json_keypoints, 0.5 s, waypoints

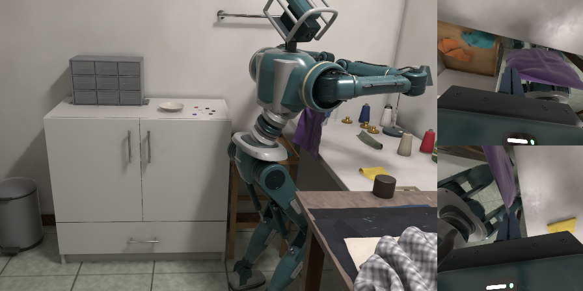R 217 -33 958, -20 6 -98, 93 -29 -21, 2. L 281 178 959, -21 5 -98, -30 -95 2, 2. Base. Camera -842 -1400 1416, 36 87 -35, 93 -37 4
{"right": {"points": [241.7, -39.4, 1075.5, 207.2, -29.4, 960.5, 227.4, -35.8, 955.9]}, "left": {"points": [306.3, 172.0, 1075.7, 278.0, 167.6, 958.7, 284.4, 188.3, 958.4]}, "base": [0.0, 0.0, 0.000]}

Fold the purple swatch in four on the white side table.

{"right": {"points": [288.0, -54.0, 1027.9, 250.8, -43.2, 913.8, 269.4, -49.0, 909.0]}, "left": {"points": [353.5, 157.5, 1027.0, 321.8, 156.0, 910.8, 328.0, 175.7, 910.7]}, "base": [-0.1, 0.0, 0.000]}
